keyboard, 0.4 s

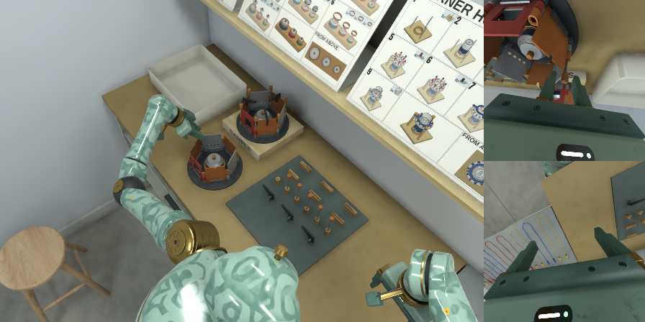R 313 846 224, 0 100 0, -45 0 90, 110. L -169 1049 896, 50 84 20, -37 -1 93, 30. Base. Camera 1169, -1 81 59, 100 1 0

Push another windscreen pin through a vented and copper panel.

L> d1 r18 s1
